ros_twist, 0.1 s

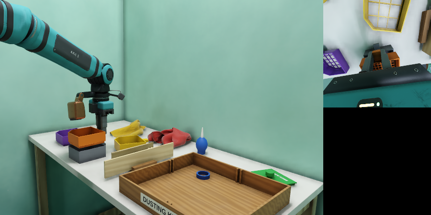R 675 -27 91, 0 0 -100, -46 -89 0, 21. Camera -211 -584 367, 93 32 -17, 33 -94 2

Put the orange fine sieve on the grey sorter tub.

twist: {linear: {x: 0.000, y: 0.002, z: -0.017}, angular: {x: 0.00, y: 0.00, z: 0.00}}
gripper: {position: 0.001}
